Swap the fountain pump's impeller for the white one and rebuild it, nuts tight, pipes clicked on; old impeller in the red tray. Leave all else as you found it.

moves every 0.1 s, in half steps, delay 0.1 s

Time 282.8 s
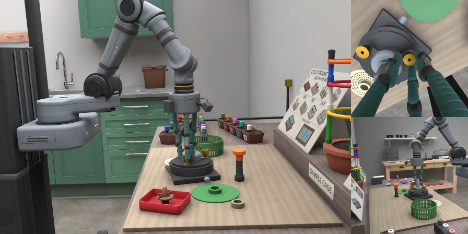C511 R509585539500600500513500401030e472468554

R500500500500394500500
R500500500500392500500
R500500500500390500500
R500500500500392500500
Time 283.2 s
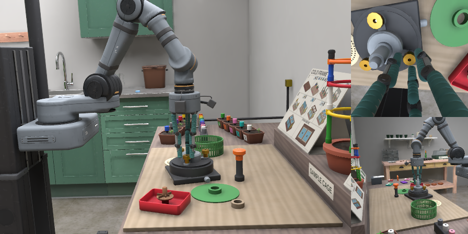C511 R509585539500600500580500440030e472467552

R500500500500392500500
R500500500500392500500
R500500500500392500500
R500500500502390501500
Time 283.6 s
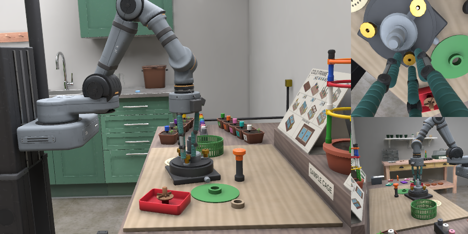C511 R509585539500600499599500517030e472467550

R500500500502390501500
R500500500500392500500
R500500500500392500500
R500500500500392500500
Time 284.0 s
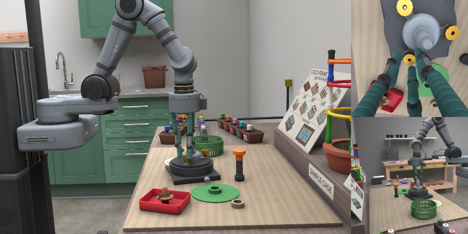C511 R509585540500600499555500584030e472466547

R500500500500392500500
R500500500500392500500
R500500500502390501500
R500500500502390501500
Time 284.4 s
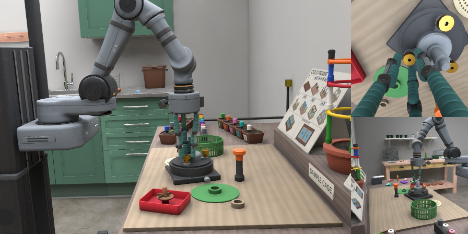C511 R509585540501600499476501597030e471466545

R500500500500392500500
R500498500500392500500
R500498500500392500500
R500500500500392500500
